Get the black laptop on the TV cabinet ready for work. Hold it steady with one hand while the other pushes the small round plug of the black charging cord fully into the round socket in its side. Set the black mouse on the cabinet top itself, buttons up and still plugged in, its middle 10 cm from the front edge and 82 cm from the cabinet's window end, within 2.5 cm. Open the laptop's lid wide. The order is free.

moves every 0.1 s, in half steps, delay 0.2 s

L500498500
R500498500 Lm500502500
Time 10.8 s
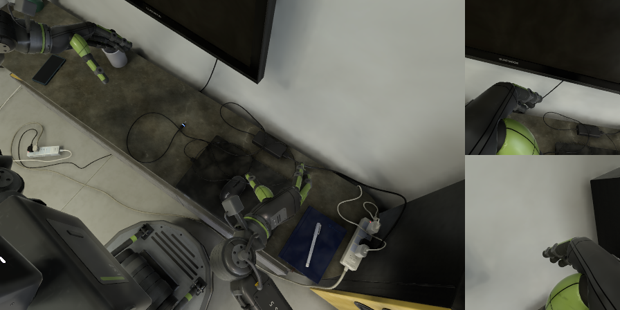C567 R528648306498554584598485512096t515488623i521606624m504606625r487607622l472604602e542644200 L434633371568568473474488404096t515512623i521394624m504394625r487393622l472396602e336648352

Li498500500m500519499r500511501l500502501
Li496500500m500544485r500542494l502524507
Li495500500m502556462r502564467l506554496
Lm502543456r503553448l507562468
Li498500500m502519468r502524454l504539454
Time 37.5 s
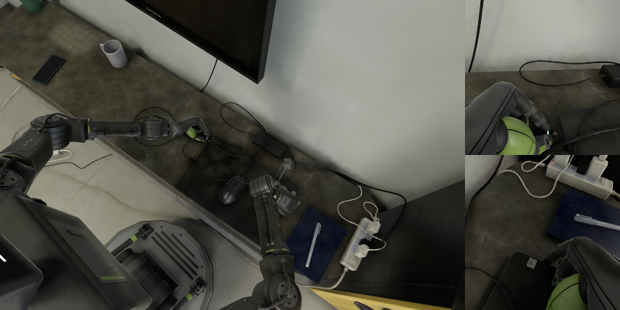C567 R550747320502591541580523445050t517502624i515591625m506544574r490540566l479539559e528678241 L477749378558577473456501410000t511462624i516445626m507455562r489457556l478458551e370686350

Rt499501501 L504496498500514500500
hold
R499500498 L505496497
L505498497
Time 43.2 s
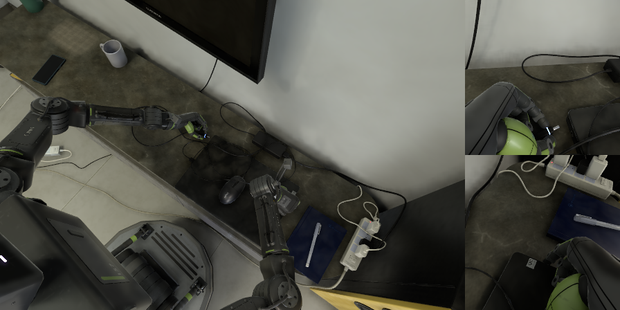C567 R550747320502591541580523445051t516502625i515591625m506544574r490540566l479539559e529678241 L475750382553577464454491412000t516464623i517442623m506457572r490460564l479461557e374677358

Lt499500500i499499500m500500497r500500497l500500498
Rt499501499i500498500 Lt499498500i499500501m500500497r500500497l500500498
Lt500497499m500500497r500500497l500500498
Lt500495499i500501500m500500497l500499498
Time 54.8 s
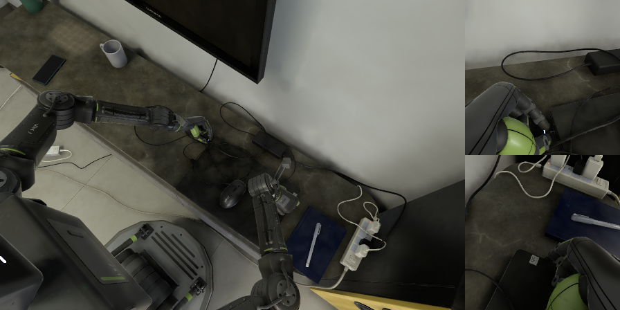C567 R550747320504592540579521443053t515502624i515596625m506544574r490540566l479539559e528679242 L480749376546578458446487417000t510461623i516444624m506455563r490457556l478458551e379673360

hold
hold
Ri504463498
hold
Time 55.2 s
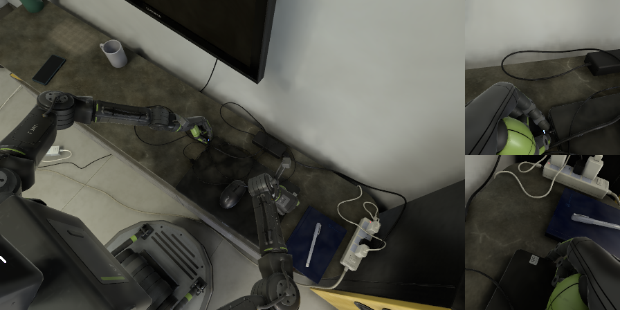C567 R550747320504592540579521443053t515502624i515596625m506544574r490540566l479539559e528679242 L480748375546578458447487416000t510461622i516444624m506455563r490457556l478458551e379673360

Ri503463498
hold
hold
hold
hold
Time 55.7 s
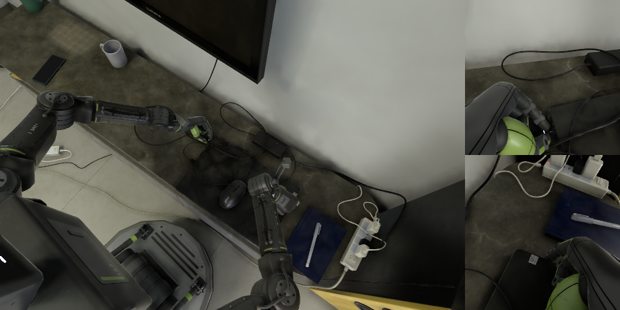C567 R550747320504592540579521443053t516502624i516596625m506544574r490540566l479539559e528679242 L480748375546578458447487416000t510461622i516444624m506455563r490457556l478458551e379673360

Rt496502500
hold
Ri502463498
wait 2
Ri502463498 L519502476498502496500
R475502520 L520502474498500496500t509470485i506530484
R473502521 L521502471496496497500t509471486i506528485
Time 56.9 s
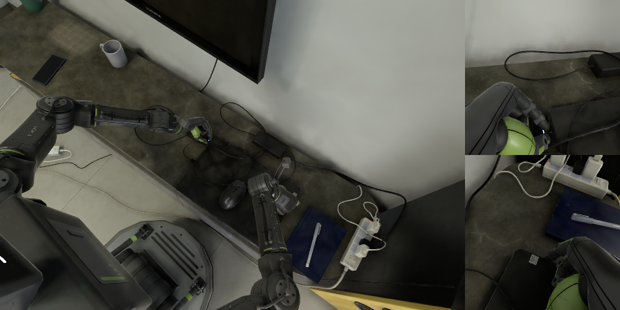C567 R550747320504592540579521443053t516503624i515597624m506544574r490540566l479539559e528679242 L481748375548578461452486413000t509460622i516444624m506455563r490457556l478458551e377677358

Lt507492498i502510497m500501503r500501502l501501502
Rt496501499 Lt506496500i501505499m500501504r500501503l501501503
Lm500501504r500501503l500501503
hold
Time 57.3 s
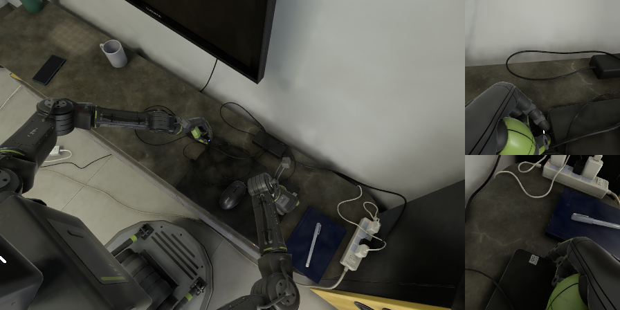C567 R550747320504592540579521443053t516502624i515597624m506544574r490540566l479539559e528679242 L481748375549579462454486412000t510462623i516444625m507456566r490458559l479459553e377678358

Lt506493498i501507498m500500502r500501502l500501502
Ri502462498 Lt506491497i502509497
Rt496502500 Lt506490497i502510497
Lt506490497i502511496l501500500
R475502520t496502501 L519502476t506489497i502512496m500500499r500499499l501499499
R478502518 L517502477t506488496i502513495
R482502514t496503501 L514502479498502496500t506486496i502514495m500499498r500499498l500499498
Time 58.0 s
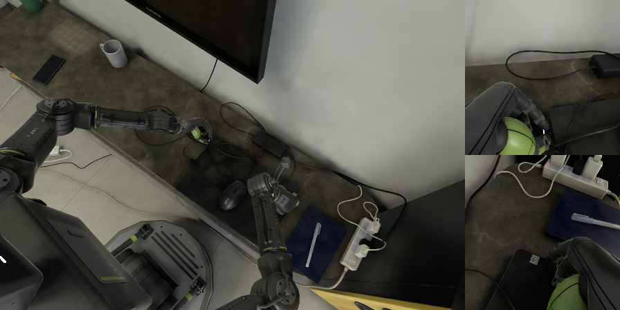C567 R550747320504592539579521443053t515502624i514597624m506544574r490540566l479539559e528679242 L481748375549579462454486412000t510461623i516443625m507457569r490459562l479461556e377678358

R486502512 L509502484499502498500t506489497i502512496m500499498
R491502509 L507500487t506490497i502511496
R494502506 L503502494r500500499
R497502504t498507500e503494501 L503502496500502500500t505495499i501505499
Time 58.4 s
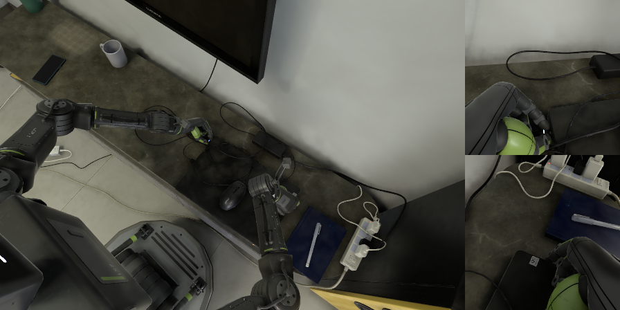C567 R550747319504592540580521443054t514500624i514593625m506544574r490540566l479539559e528679241 L480748375549579462454486412000t510461623i516444625m507456567r490458560l478459554e377678357

R497502504 L501500497m500501501r500500501l501500501
R496500505t498509500i503474497 L501500497500500500500
R493500504t498511500i503477497 L501502497i501505498m500501502
Rt498511501i503480498 Ll500501501
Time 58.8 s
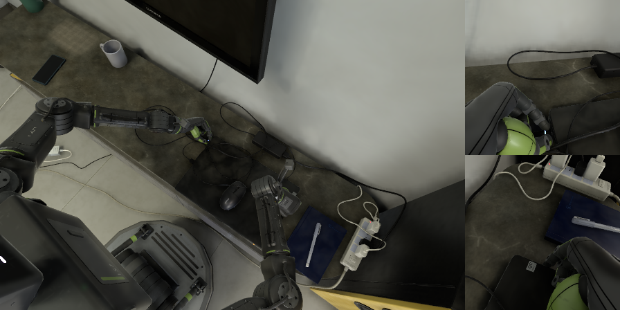C567 R552747318503592540580522444051t514498624i514583626m506544574r490540566l479539559e529678240 L480748375548579462453486413000t512463624i516444625m507456567r490458560l479459554e377677358

R492500506t499512501i503482498 Lr500501501
Ri502484499 L502500495
Rt499512501i502486499
Rt499512501i501488499
Rt499512501i501489499
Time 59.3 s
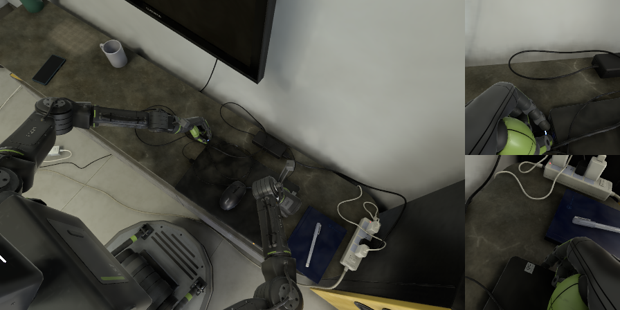C567 R552747319502591541580523445048t516500624i516583626m506544574r490540566l479539559e529678240 L479748376548579462454486412000t512463624i517444624m507457569r490459561l478460556e376677358

Rt499512500i500490499
Rt500512500i500491499 L503500496
R498502501i500492500 Lt503498499i500501500m500500502r500500502l500500501
R502502499i500493500 L501500497t503504500i499495501m500501503l500500502
Rt500510501i500494500 Lt503507500i499493501m500501504l500500503
R499502498t500509501i500495500 Lt502508501i499492501m500500502r500500502
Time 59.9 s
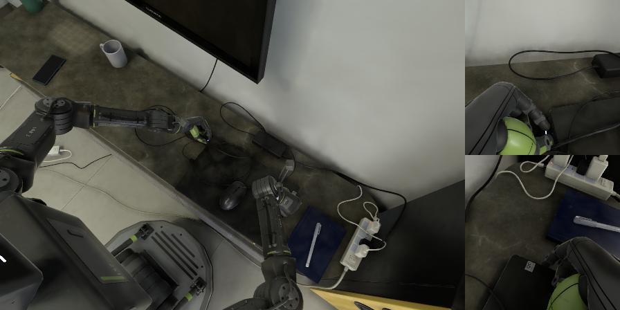C567 R552747319502591541580523445046t517503624i516585626m506544574r490540566l479539559e529678240 L479748376548579462453486413000t513464624i516443625m507457570r490459563l478461556e376677358

Ri500497500 L496502500501500497500i499495500m500500502r500500502
Ri500498500 L492502502504500495500m499499502r500500502l501500501
Rt500508500i499499500 L488502507509500491500t501503500
Rt500507500i499500500 L486502507510500488500t501500500
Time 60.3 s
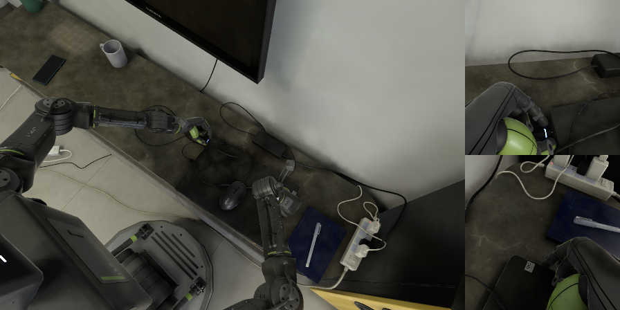C567 R552747319501591541580523445046t517504625i516585626m506544574r490540566l479539559e529678240 L479749376550578463453488413009t515471625i515436625m507457574r490459565l478461559e375678357

R501502497t501506500i500501500 L488502507507500492500t500499500i500501500
Ri500501500 L493500504504500495500
Ri500502500
Rt500504501i499503500
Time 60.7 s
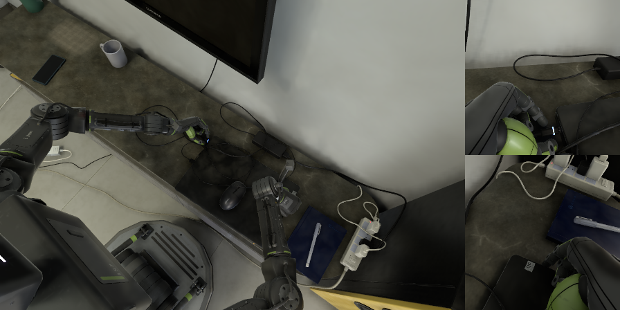C567 R552747319502591541580523445046t518505625i515587626m506544574r490540566l479539559e529678240 L477750377554577467452496412009t515471625i515436625m506457574r490459565l479461559e372681355

Ri500503499 L499498498
Rt500503500i500503499
R500502500 Lt499495500i500504500
R498502501t499502500i500501500
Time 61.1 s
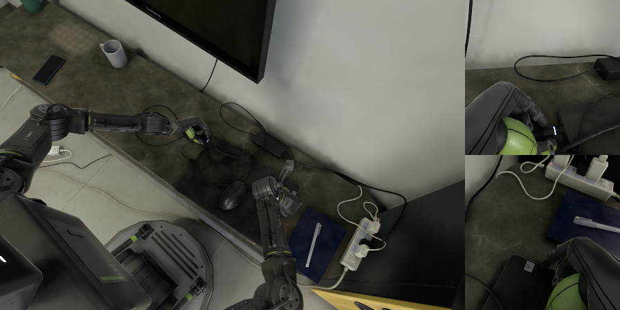C567 R552747319502591541580523445048t518505625i515590625m506544574r490540566l479539559e529678240 L476750377554577467452496412009t515470625i515436625m506457574r490459565l479461559e371681355

R495500503 L499500498t500494500i500504500
R495500503t499501500 Lt500494500i500505500
R495502503t499499500 L501500497t500495500i500499500
R495502503 L502500495t501490496i501510496m500500499
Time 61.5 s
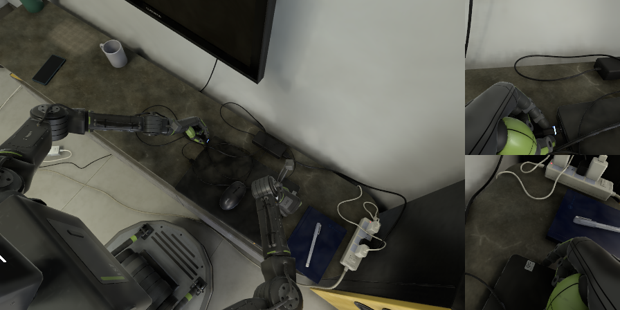C567 R551747319502591541580523445047t518506625i515591625m506544574r490540566l479539559e529678240 L476750377554577467452496412002t515465625i516440626m506456574r490459565l479461559e371681355

R492502502t499498500 L505500493500498500500t503476489i504523489m500500497r500500498l500500498
R492502502t498497499 L509500491498498501500t505465481i507535481r500500497
R489500506 L511498487498498501500t505464481i506534481m500500497l501500497
R488500507t498498500 L517496484497498499500t504466481m500500497r500500497
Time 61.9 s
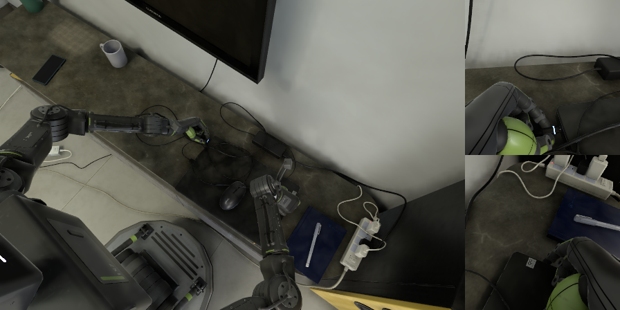C567 R550747320502591541580523445050t518504625i515593625m506544574r490540566l479539559e528678241 L476750377554577467454495412000t516462624i520442625m506456572r490459564l479461558e371682354

R488500507t499498500i500496501 L517498482496496500500t506466481m501500497r500500497l501500498
R486500507i500493501 L519498481t507467482m500500497l500500498
R485500510i500490502 L520498478497498499500t508469483i507534480m500500497r500500497l500500498
R483500511t499500500i500486502 L521498475496498500500
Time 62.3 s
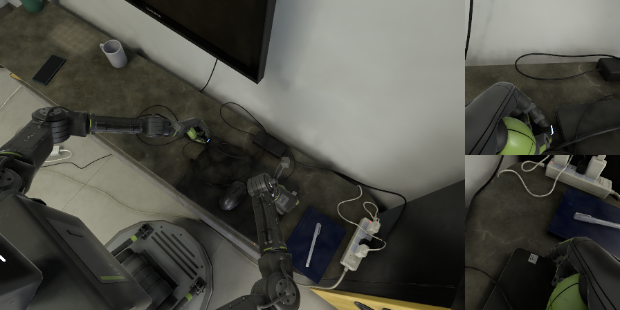C567 R549747321503592540580521444056t517501624i515600624m506544574r490540566l479539559e528678242 L478750376555577468457493410000t513459622i516441625m506456569r490459561l479460555e372683353

R481500512i500482503 L524498474m500500497r500499497l500499498
R482500514i500479503 L523498474497500499500t507469483m500500497l500499498
Rt499501500i501475503 L523498474
Ri501472503 Lm500499497r499499499l500499498
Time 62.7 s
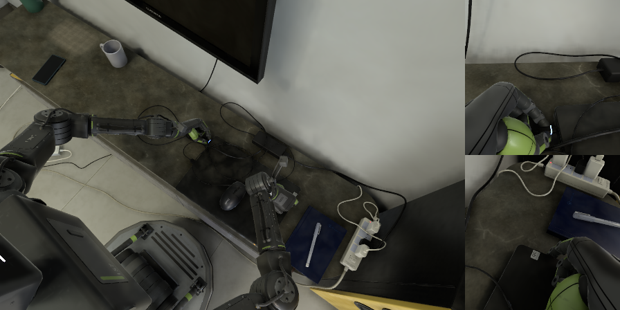C567 R548747321504592539580521444059t517501624i515605623m506544574r490540566l479539559e527679243 L479750375554578469460491409000t512459622i516441625m506456565r491459558l479460553e373685352

Rt498502500i501469503 L519500476496504497500
Ri501466503 L519500476
Ri502464502 Lr500499499
R481500515t498503501i503461502
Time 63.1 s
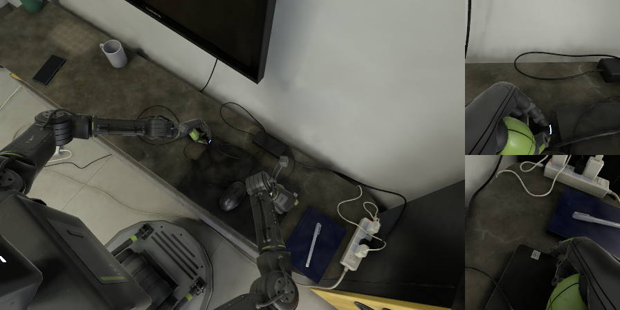C567 R549747321504592539580520443059t516500624i514605623m506544574r490540566l479539559e527679243 L479750375554578469460491409000t511458622i516440625m506455563r490458557l478459551e373685352

Ri503459501
Rt497504501i502457501
Ri503456500
Rt497506500
Rt497507500i503457499
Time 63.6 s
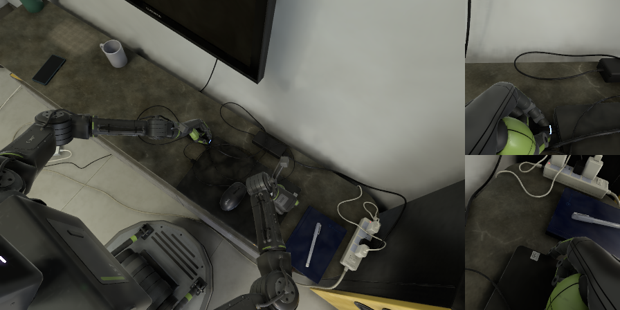C567 R549747320505592539580520443059t516499625i515602623m506544574r490540566l479539559e527679243 L479750375554578469460491409000t511458622i516440625m506455563r490457556l478459551e373685352

hold
Rt497508500
Ri502458499
Rt496509500
hold
hold
Rt496509501
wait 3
Rt497509500
hold
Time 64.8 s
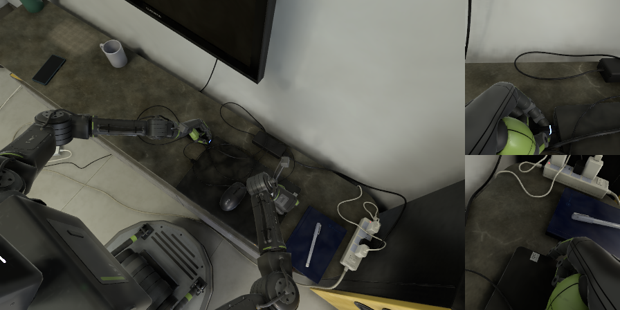C567 R549747320504592539579521443056t515501624i514601623m506544574r490540566l479539559e527679243 L479750375554578469460491409000t511458622i516440625m506455563r490457556l478459551e373685352

hold
hold
hold
Rt497510500
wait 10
R479502516 L517500480498506496500
R484502513 L514500484500508496500
R491502509 L508500489502508495500
R497502504 L502500495502510495500
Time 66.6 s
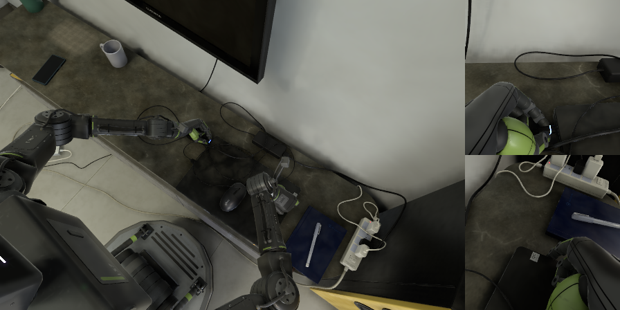C567 R549747320504592540579521443055t515502624i514601624m506544574r490540566l479539559e528679242 L479750375554578469460491409000t511458622i516440625m506455563r490457556l478459551e373684352

R501502502 L497498499502510495500
R502502499 L495498503504508495500
R502500499 L496498505503506496500
R500500500t497511501i502475497 L496498505501506497500
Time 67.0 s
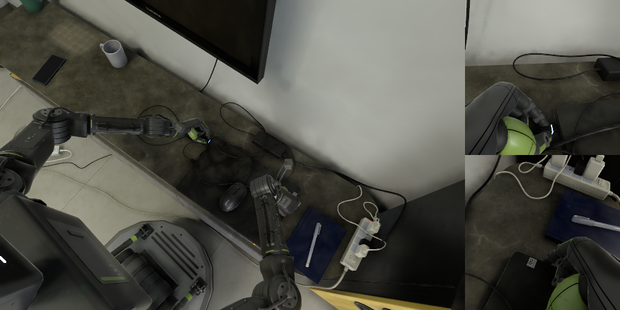C567 R552747319503591540580522444049t515502624i515587626m506544574r490540566l479539559e529678240 L478750376555577467455494411000t514459622i516441625m506455563r490457556l478459551e372683353

Ri502480497 L496498502502504499500
R496498502i502483498 Lt503471485i506532483l500499500
Ri502487498 Lt502477489i505527487
Rt497513500i502489499 Lt501484493i504521491m500500499r500499499
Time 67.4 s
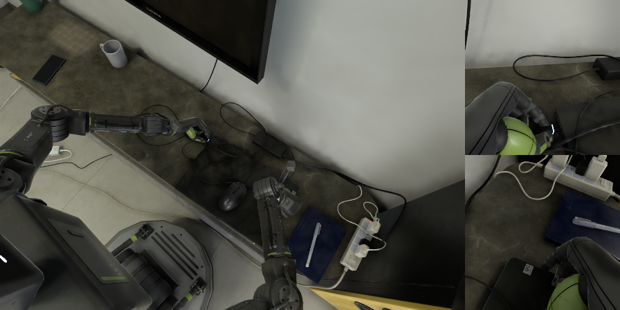C567 R552747318502591541580523445046t515501625i515579626m506544574r490540566l479539559e529678239 L477750377555577467452496412000t515459622i516441625m506455563r490457556l478459551e371682354

R496498502i501492499 Lt500488495i503517494
Ri501494499 Lt500486494i501519492
Rt498511500i501495499 Lt498481492i497522490
R498500501i500496500 Lt500477490i502526488m500500501
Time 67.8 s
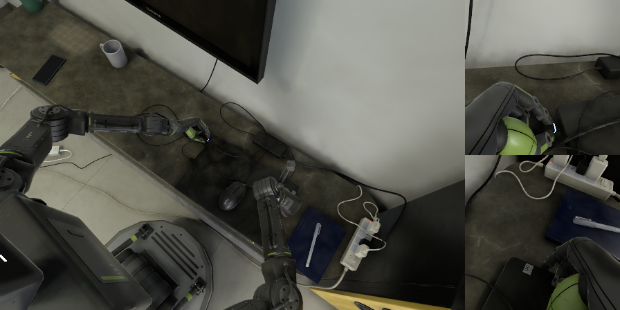C567 R552747319501591541580524445045t515503625i516581626m506544574r490540566l479539559e529678239 L477750377554577467452496412000t515460623i518441625m506455562r490457555l478458551e371682354

Ri500498500 Lt501485494i502518493
R500500500t499509500i500499500 Lt500483493i500520492
Rt499508500i500499500 Lt501479491i502524490
Rt500507500i501500500 Lt500486494i501518493
Ri500501500 Lt501483493i502520491
